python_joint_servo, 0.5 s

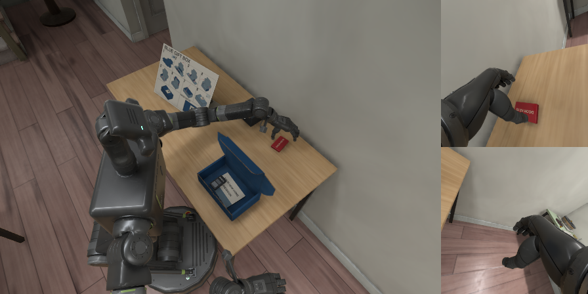R joints 48 84 -58 133 37 -50 60, 423 -304 123, 20 3 -98, 97 11 21, 73, tips 15 3 124, 21 91 125, 4 91 125, -12 91 121, -27 92 108. L joints 45 38 -21 86 45 -68 1, 619 308 110, 16 -3 -99, -96 24 -16, 87, tips 15 5 124, 21 -98 125, 4 -98 125, -13 -98 121, -27 -96 107. Torso joints 265. Base. Camera 277 -390 1091, 3 56 -83, 100 -7 -1
right.servo_j([0.834, 1.471, -1.012, 2.329, 0.640, -0.880, 1.039])
right.gripper.move(0.073)
right.move_thumb(0.015, 0.003, 0.124)
right.move_index(0.021, 0.091, 0.125)
right.move_middle(0.004, 0.091, 0.125)
right.move_ring(-0.012, 0.091, 0.121)
right.move_little(-0.027, 0.092, 0.108)
left.servo_j([0.781, 0.655, -0.372, 1.507, 0.786, -1.180, 0.022])
left.gripper.move(0.087)
left.move_thumb(0.015, 0.005, 0.124)
left.move_index(0.021, -0.098, 0.125)
left.move_middle(0.004, -0.098, 0.125)
left.move_ring(-0.013, -0.098, 0.121)
left.move_little(-0.027, -0.096, 0.107)
torso.move(0.265)
base.move(0.000, 0.000, 0.000)

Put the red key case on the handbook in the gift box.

right.move_thumb(0.015, 0.004, 0.124)
right.move_ring(-0.012, 0.090, 0.122)
left.servo_j([0.907, 0.652, -0.417, 1.176, 1.134, -1.242, -0.575])
left.gripper.move(0.088)
left.move_thumb(0.015, 0.004, 0.124)
left.move_index(0.021, -0.099, 0.125)
left.move_little(-0.028, -0.099, 0.105)
